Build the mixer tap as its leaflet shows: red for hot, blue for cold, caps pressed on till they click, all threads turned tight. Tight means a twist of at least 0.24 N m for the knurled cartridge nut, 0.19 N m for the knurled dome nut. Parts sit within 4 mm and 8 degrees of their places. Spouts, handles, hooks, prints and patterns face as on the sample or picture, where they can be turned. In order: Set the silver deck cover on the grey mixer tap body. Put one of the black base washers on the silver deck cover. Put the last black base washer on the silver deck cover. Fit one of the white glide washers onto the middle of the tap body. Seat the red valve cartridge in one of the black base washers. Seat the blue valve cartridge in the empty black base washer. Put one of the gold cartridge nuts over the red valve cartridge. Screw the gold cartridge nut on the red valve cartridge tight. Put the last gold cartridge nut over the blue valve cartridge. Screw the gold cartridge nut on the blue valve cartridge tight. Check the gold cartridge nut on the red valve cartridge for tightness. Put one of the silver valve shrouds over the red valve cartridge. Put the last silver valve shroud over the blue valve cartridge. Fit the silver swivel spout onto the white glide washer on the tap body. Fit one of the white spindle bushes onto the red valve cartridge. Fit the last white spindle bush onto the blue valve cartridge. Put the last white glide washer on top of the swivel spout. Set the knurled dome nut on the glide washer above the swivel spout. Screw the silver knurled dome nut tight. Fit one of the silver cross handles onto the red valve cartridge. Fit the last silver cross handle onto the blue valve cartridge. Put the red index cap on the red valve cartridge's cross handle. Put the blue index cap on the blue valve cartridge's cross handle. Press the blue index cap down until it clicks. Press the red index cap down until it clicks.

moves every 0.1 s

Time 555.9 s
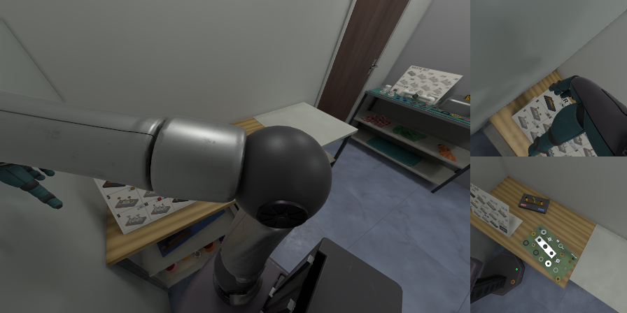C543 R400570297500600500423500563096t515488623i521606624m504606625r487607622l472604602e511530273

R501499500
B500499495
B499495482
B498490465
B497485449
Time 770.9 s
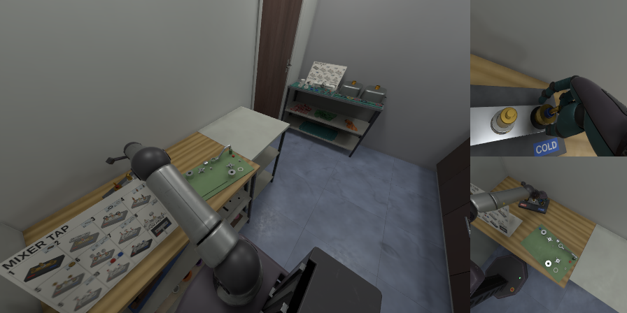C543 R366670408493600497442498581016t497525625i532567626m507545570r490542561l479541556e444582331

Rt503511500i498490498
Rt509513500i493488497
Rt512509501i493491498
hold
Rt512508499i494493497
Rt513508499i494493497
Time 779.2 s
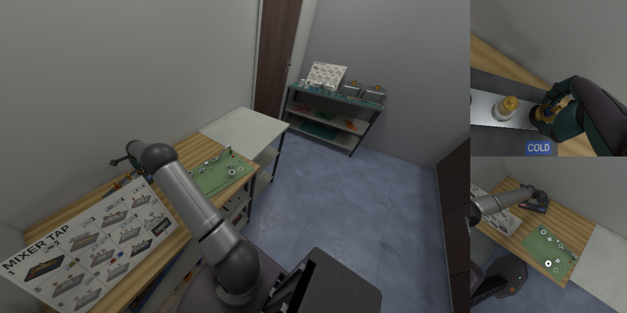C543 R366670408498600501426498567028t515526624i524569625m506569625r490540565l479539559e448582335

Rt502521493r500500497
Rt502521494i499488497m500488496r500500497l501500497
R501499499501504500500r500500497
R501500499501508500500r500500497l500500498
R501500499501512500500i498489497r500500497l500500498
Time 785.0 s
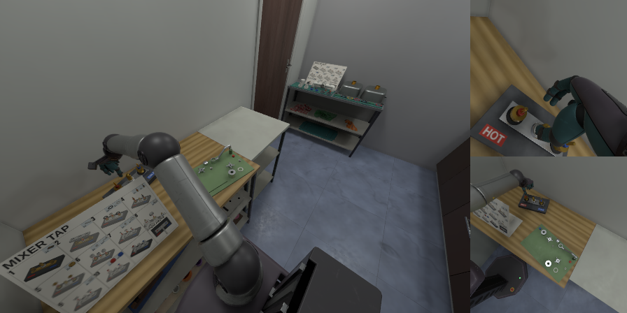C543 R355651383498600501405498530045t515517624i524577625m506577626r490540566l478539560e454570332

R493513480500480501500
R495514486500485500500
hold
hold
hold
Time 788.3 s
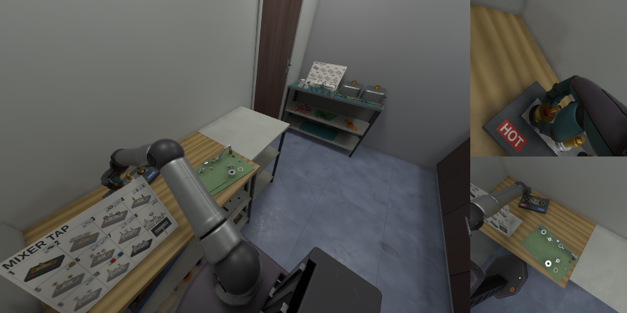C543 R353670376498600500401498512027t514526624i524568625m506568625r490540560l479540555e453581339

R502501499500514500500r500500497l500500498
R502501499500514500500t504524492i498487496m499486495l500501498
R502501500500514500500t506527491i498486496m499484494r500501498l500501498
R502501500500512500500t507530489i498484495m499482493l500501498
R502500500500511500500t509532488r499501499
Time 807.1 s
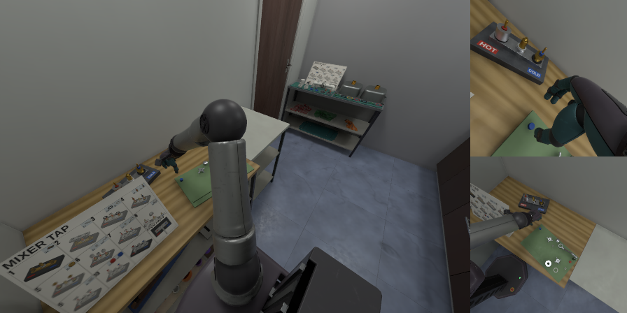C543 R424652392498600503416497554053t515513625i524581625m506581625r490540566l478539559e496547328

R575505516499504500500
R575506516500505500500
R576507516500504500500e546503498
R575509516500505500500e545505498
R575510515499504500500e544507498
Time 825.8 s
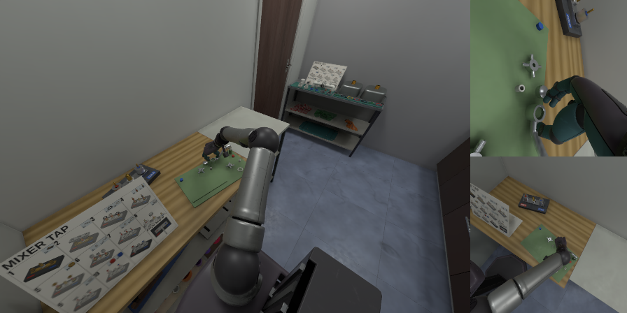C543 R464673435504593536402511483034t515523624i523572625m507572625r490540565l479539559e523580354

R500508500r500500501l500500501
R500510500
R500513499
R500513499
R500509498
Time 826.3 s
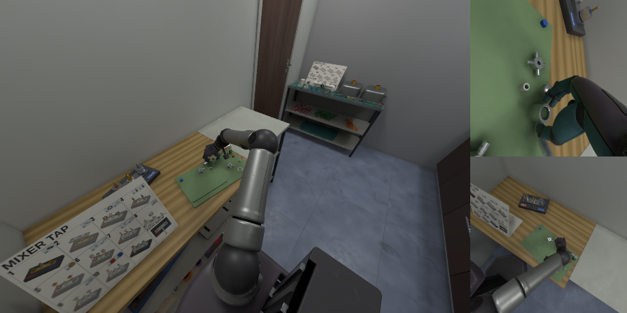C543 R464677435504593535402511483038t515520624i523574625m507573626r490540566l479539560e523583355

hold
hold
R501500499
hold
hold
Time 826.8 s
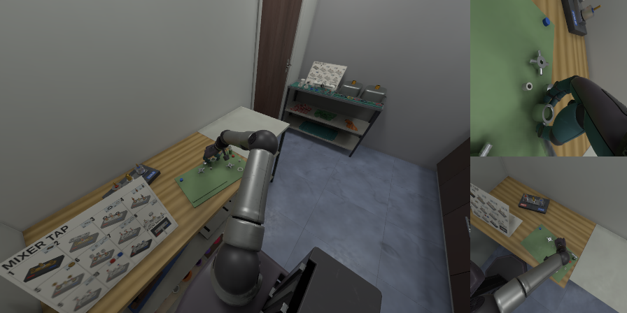C543 R465679435504593536402511483038t515520624i523574625m507573626r490540566l479539560e523584356

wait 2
Rt500505500i500496500m500494499
hold
Rm500495500
Rt500504500i500496500m500501500
Rt500499500m500501500
Rt499500500i500501500m500499500
Rt501515496i499494498m499491497r500500498l500500499
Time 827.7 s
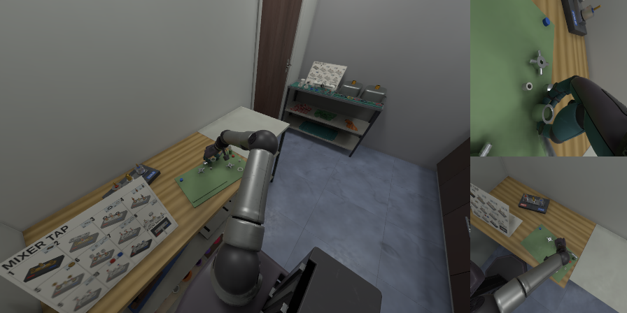C543 R464679435504593536402511483031t515523624i524569625m507570625r490540566l479539560e523584356

Rt503531489i498486496m499484494r500500497l501500497
Rt503536486i498483495m499482493r500500497
Rt503537484i498482495m499481492r500500497l501501497
R500496499t503536485r500500497
R500490499t502528489i499487496m500486494r500500497l500500498
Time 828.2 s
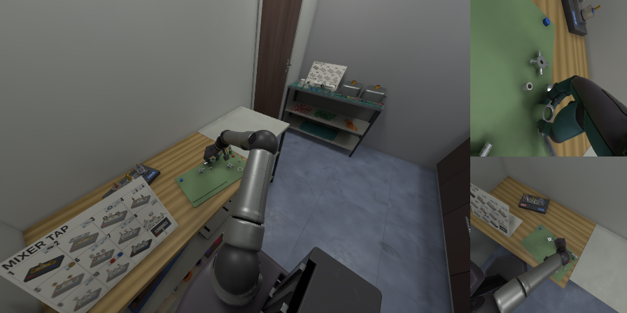C543 R465679435504593535402511483025t516527624i523568625m505567625r490540562l479540556e523584356

R500483499t501527490r500500497l500500498
R500477499t501529489i498486496m500485494l500500498
R500475498t501528489i498487496m500486494r500501497l500501498
R500476498t502532488i498485496m500484494l500501498
R500480498t502535485i498483495m500482492l500501498
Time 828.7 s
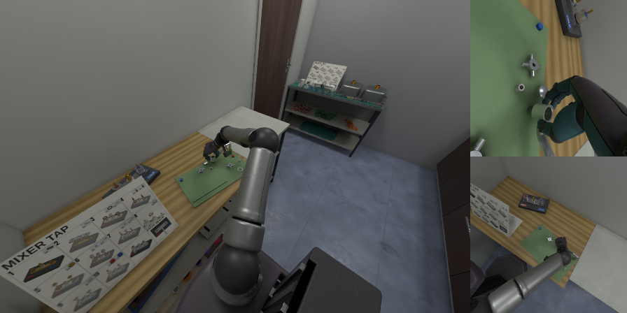C543 R465672435504594535402510483026t516527624i524568625m506567625r490541558l479541553e523580354

Rt503539483i497481494m499480491r500501499
R500493499t503539482l500501499
Rr500501499
Rr499501499
hold
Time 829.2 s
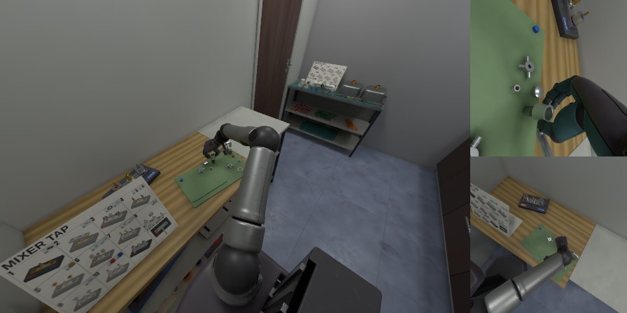C543 R465669435504594535402510483025t516527624i522568625m504567625r490542556l478542551e523579353

hold
R488487494501503499500
R476476489502508499500t502538482r500501500
R458470481502512499500
R446471476503516499500
R438476473503517499500
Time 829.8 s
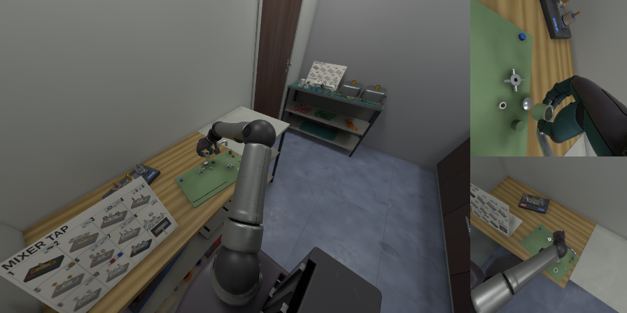C543 R454662431508593536401511493025t516527624i522568625m504567625r490543556l478542551e516570349

R434479472503518499500
R433482471503519499500
R432485471503519499500
R432486471503519499500t501538482m501480490
R431488471503519499500
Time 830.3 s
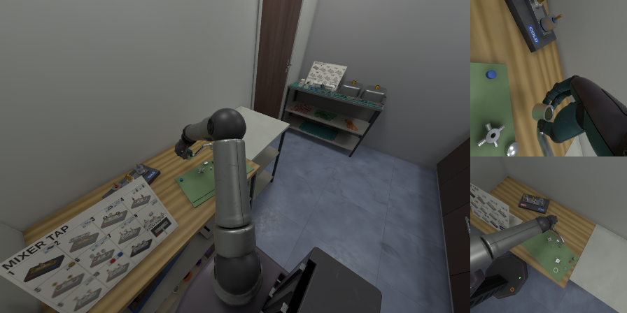C543 R429656420518592535402512518025t515527624i522568625m505567625r490543556l478542551e492557340

R431488471503519499500
R431489471503519499500
R431489471503519499500
R430490471503519498500
R429492471503519498500
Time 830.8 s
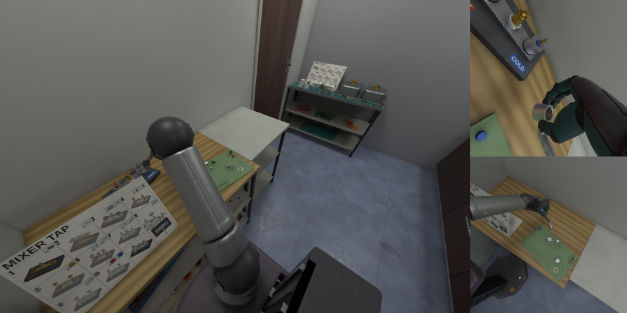C543 R405654411528591532411512543025t514527624i523568625m506568625r490543556l478542551e463557325

R429493470503519498500
R429494470503519498500
R430495471503519498500
R430497471503519498500
R432500472503518498500
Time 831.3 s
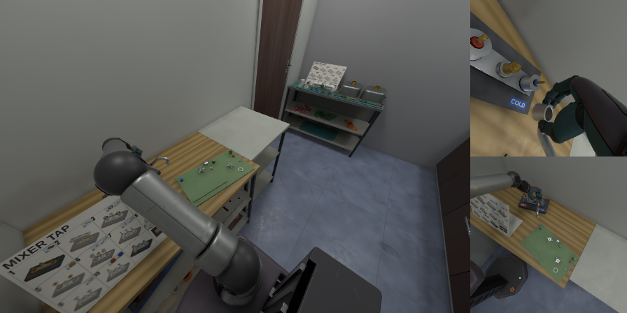C543 R381652401537589526424513563025t514527624i523568625m506568625r490543556l478542551e438570310

R437505474502517498500
R446509477502515498500
R464508484
R481505490
R495500496500502500500
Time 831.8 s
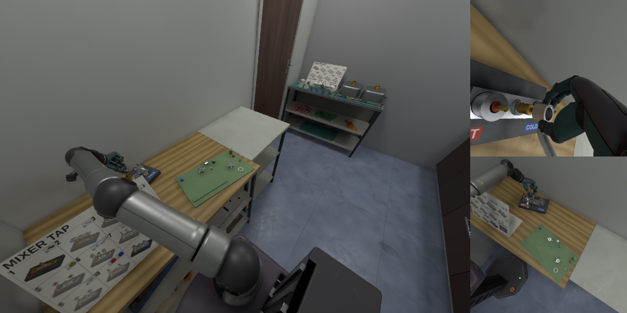C543 R359655392544588521438512578025t514527624i523568625m506568625r490543556l478542551e427592310

R500499498
hold
hold
R502500500500502500500t504538483
R503502501501504500500
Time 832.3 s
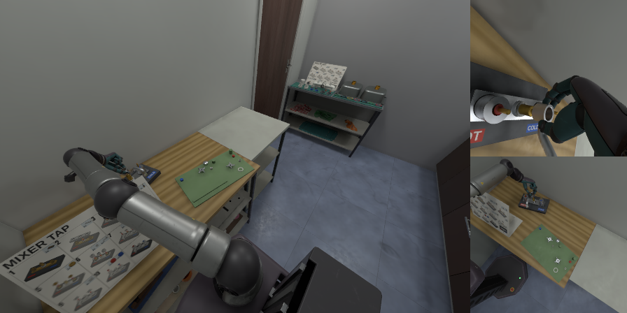C543 R358655391543588520439512578025t514527624i523568625m506568625r490543556l478542551e427593310

R504506501502505500500
R504509501502506500500
R503510500
R502508500
R502505500
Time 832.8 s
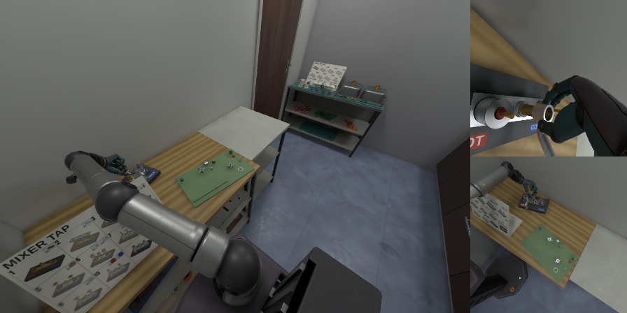C543 R359659392544588519444510582025t515527624i523568625m506567625r490543556l478542551e426596310

hold
hold
hold
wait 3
R504499500
hold
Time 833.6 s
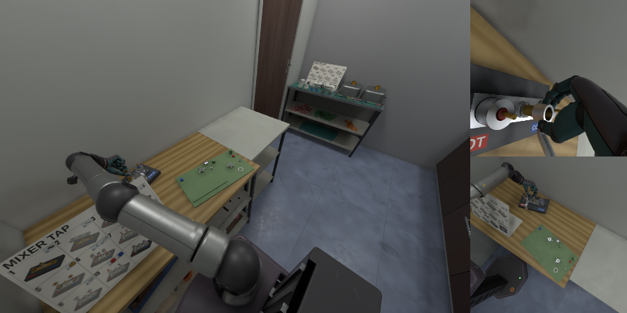C543 R359660392544588519444510583025t515527624i523568625m506567625r490543556l478542551e426596310

R504498500
hold
hold
hold
R501499500500499500500
R501499499500498500500
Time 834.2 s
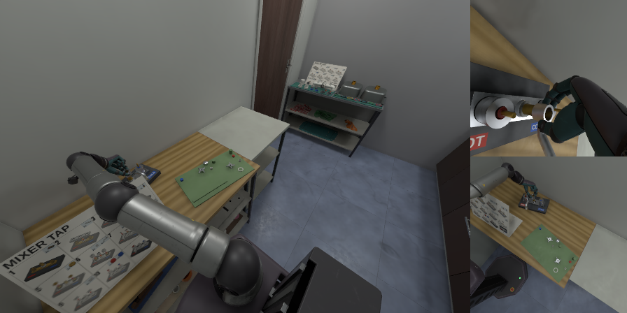C543 R359660392544588519444510582025t515527624i523568625m506567625r490543556l478542551e426595310

hold
R501500499
R502502500
R502505500
R503507500
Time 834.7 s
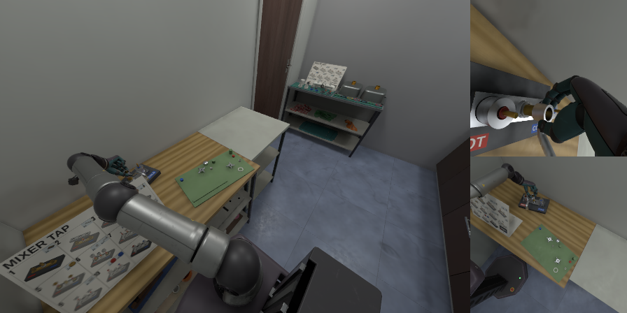C543 R359661392543588520443510581025t514527624i523568625m506567625r490543556l478542551e426595310

R503509499500500499500
R503508499
hold
hold
hold
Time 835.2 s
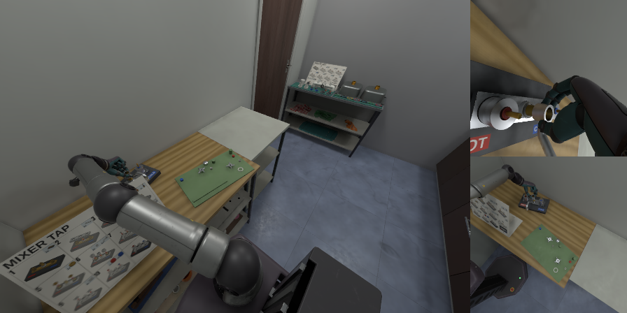C543 R359662392543588521443509581025t514527624i523568625m506567625r490543556l478542551e425596310

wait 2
R503508500
R503512500
R503516500500500498500
R504517499
R504518499500501498500
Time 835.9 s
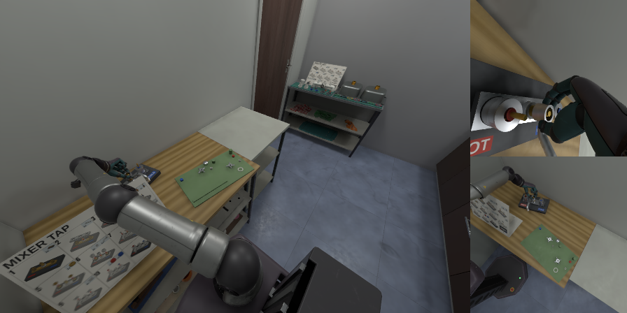C543 R359665392544587521443509581025t514527624i523567625m506567625r490543556l478542551e425598310

R504518499
R504518500499501498500
R504518500t505538483m499478489
hold
hold
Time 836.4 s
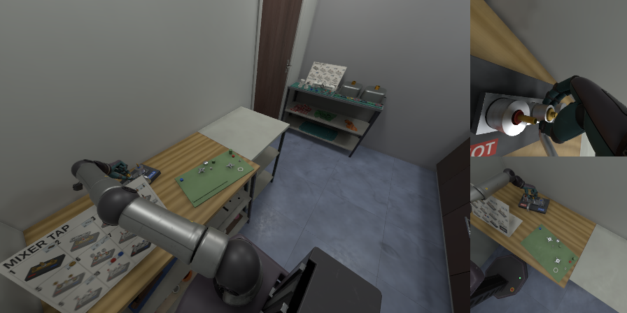C543 R358668392545587521443509582025t512527624i523567624m506567625r490543556l478542551e424601310

R504508500t507539482m499480491
R504503500
R504500501
R503498501
hold
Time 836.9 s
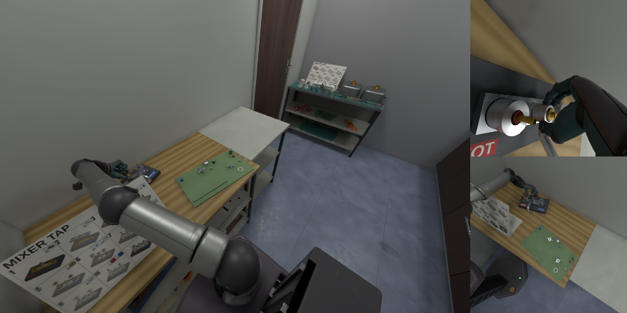C543 R358668392545587521443510582025t513526624i523567624m505567625r490543556l478542551e424601311

hold
hold
hold
R502498500
hold
hold
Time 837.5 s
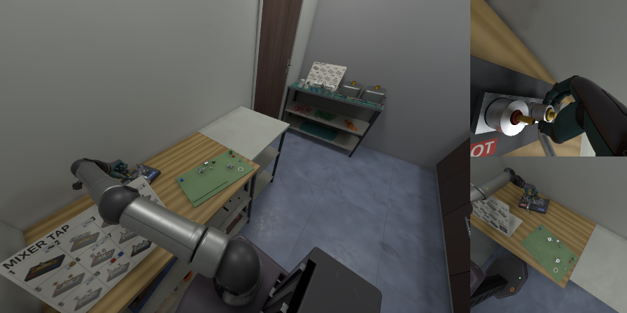C543 R359668392546587520443511582025t514526624i523567624m505567625r490543556l478542551e425601311

hold
Rt504539482
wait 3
R502499500500500500500t502529489i499487496m500486494
R503500500t500509498i500496499m500496499
Rt500499500i500501500m500501500
Rt500497500i499503500m500503500
Rt500494499i499505500m500505499
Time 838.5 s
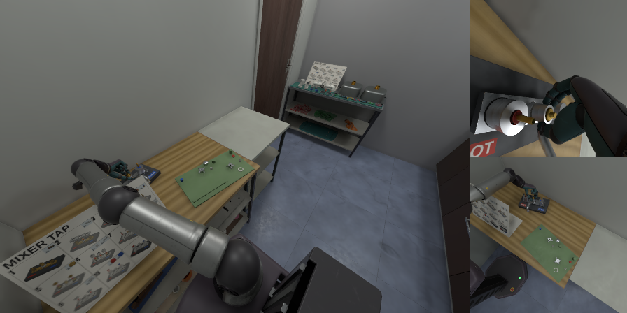C543 R359668392546587520443511582031t514523624i523570624m505570625r490543556l478542551e425600311

R503500500t501491500i500510501m500509500r500498504l500500503
Rt501494500i501510501m501506500r500499504l501498505
Rt501498501i501503501r500499507l501497504
R501497500i501498500m501500500r500499505l501498504
R501489500t500501500r500499505l500499504
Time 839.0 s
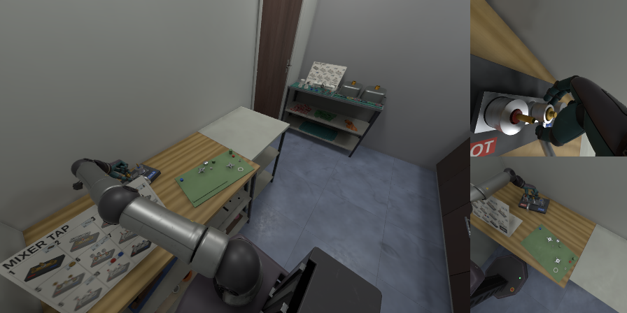C543 R359668392546587520443511582045t515517624i524577626m506576625r490541563l479539556e425600311

R503478501t500501500r500500502l500500503
R513464503500499502500r500500501
R527455507499498504500
R546458512498496506500r500500501
R561468516497495508500
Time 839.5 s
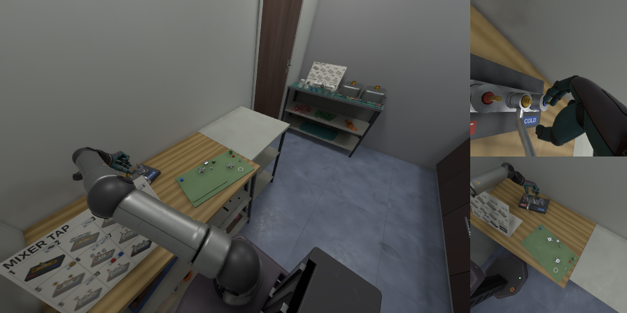C543 R367654395542589520441509580043t515518624i524576625m507576625r490540566l478539559e428586308

R572480518496494509500
R576488519496494509500
R577493519496494509500
R577497519496494509500
R577500519496494509500
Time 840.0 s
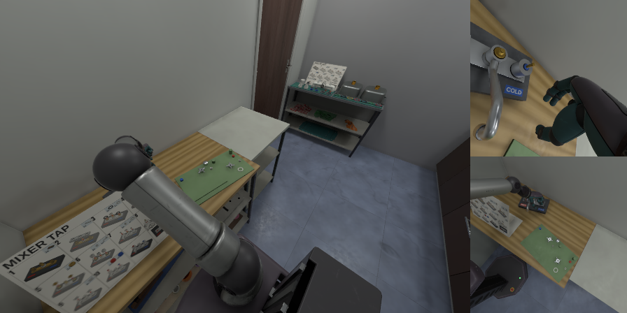C543 R395650402529594519434506575043t515518624i524576625m507576625r490540566l478539559e445561309

R578503520495494509500
R577505520495494509500
R577506521495494509500
R576508520495494509500
R575510520495494509500
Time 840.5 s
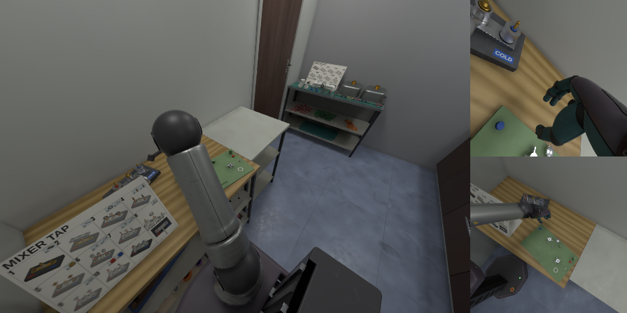C543 R424653410516598514427502568043t515518624i524576625m507576625r490540566l478539559e472550323

R575513520495494509500
R575515521495494509500
R574519521495495509500
R572524520495495509500
R568531519495495509500
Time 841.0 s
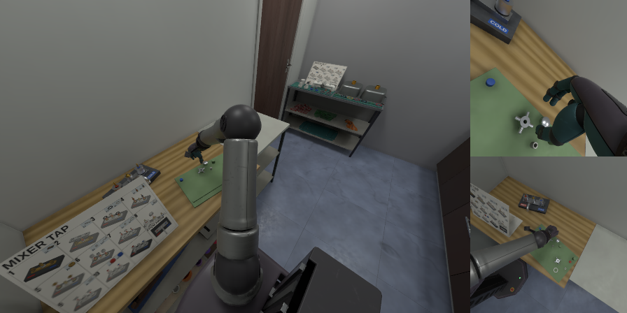C543 R446659416505600508422499563043t515518624i524576625m507576625r490540566l478539559e504553337

R561537517495495508500
R545537512496496507500
R527531507
R513520502
R505510500500499501500
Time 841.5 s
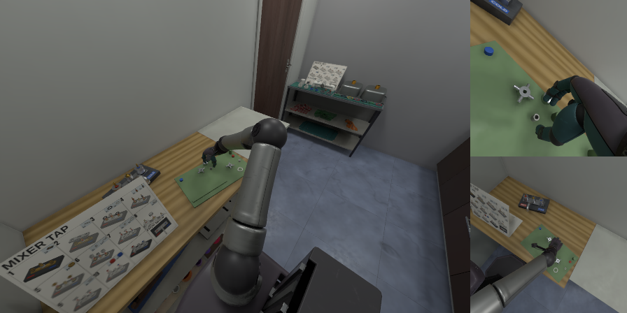C543 R462672421497600503419495559043t515518624i524576625m507576625r490540566l478539559e524567346

hold
hold
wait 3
R500499498
R498499498
hold
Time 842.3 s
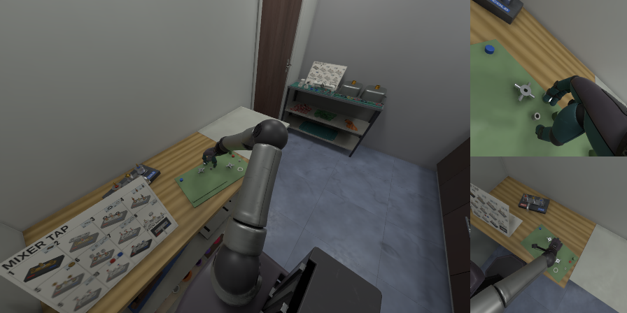C543 R463673421497600503419495558043t515518624i524576625m507576625r490540566l478539559e525569346

hold
hold
hold
R500500498t500505500i500495500m500490500
R500502498
R501503498t500505500i500495500m500495500
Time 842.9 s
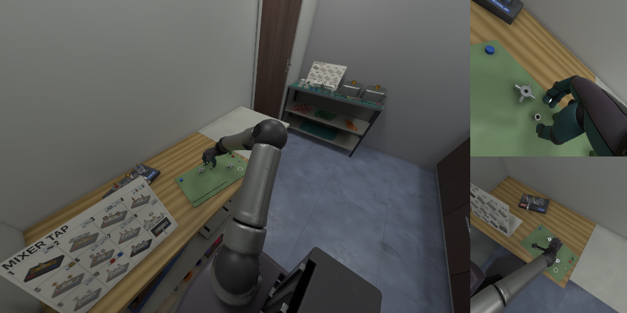C543 R462673420497600503419495559034t515521624i524572625m507569625r490540566l478539559e525569346

R501504498t500504500i500495500m500498500
R501504499t500504500i500495500
R500504498t500501500i500499500m499500500
R500504499t501509498i499496499m499495499r500500499l501500499
R500504498t500501500i500499500m500499500r500499500l501500500
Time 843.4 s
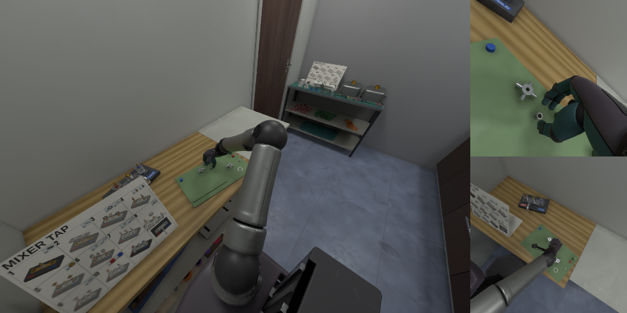C543 R462675420497600503419495559025t515527624i524567625m506566625r490540566l479539559e525570347

R501504498t501509498i499495499m500496499r500500499l500500499
R501505499t499498501i500501501m500502501r500500501l500500501
R501507499
R500510499500500501500
R500512499
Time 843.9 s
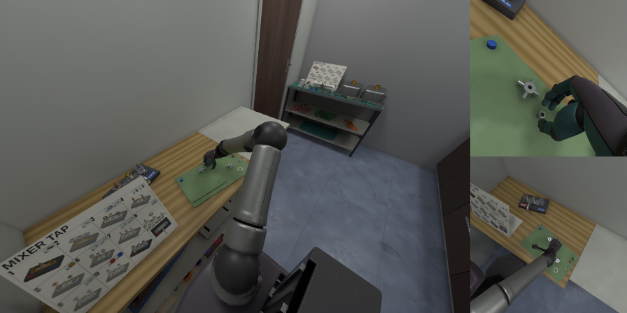C543 R462678420497600503419495558022t515528624i523566626m506566626r490540567l479539560e526572348

R500513499r500500499
R500509498500500500500
R500505499
hold
hold
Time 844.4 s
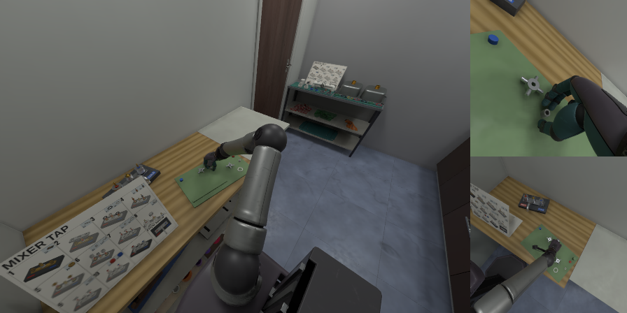C543 R462682420496600503419495558024t515528625i523566626m506566626r490540566l479539560e527574350

hold
Rt500506500i500493500m500494500
hold
Ri500493499m500494499
Rt500506499i500493499m500494499
